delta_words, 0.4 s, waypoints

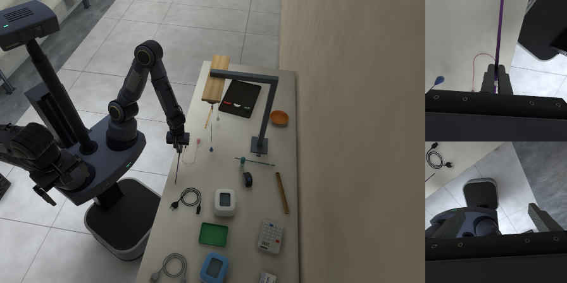R -418 755 415, 0 100 0, -58 0 -82, 110. L -153 1182 868, 0 100 -4, -100 0 8, 5. Base. Camera 1334, 1 79 62, 100 -2 0

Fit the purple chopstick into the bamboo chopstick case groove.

R up 1 away 2 tipaway 0 L away 1 tipaway 0 close 5 B505487488
